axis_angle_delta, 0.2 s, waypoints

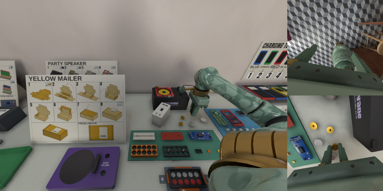R 308 -551 866, 1 0 -100, 71 -70 0, 20. L 238 479 958, 1 0 -100, 57 -82 1, 110. Base. Head -44 34. Camera 187 -62 1263, 60 -58 -56, -69 -72 0

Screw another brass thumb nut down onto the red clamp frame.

right position: 1.6 0.0 3.3; rotation: -0.02 0.02 1.00 21.0; gripper: 0.0
left position: 0.0 0.0 0.0
base: 0.0 0.0 0.0
